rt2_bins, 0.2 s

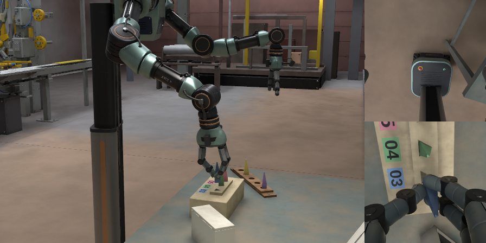R 339 -605 949, 13 8 -99, 94 -31 9, 0, tips 0 -7 145, 12 6 146, -12 6 146. L 614 92 1105, 0 0 -100, 0 -100 0, 126, tips 0 75 145, 12 -74 147, -12 -74 147. Base. Camera 298 -1989 1395, -4 98 -20, 100 4 0

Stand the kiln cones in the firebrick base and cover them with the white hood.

0 128 128 118 129 126 128 255 128 128 128 128 128 128 128 128 128 128 128 128 128 128 128 0 128 128 128 128 128 128 128 128 128 128 128 128
